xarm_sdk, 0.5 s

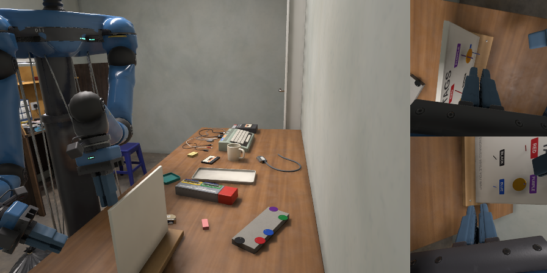R 579 -220 139, 41 71 -58, 38 44 81, 9. L 608 -105 213, 28 -2 -96, -80 -56 -22, 7. Camera 1209 -304 521, -74 62 -27, 65 76 -5
right.set_servo_cartesian([579.4, -220.1, 139.2, 125.3, -5.1, 146.3])
right.set_gripper_position(79)
left.set_servo_cartesian([608.1, -104.8, 212.5, -167.2, -9.8, -57.3])
left.set_gripper_position(67)

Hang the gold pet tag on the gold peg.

right.set_servo_cartesian([579.8, -220.0, 138.9, 125.3, -5.1, 146.3])
right.set_gripper_position(85)
left.set_servo_cartesian([632.4, -84.7, 192.2, -166.7, -10.3, -57.4])
left.set_gripper_position(79)
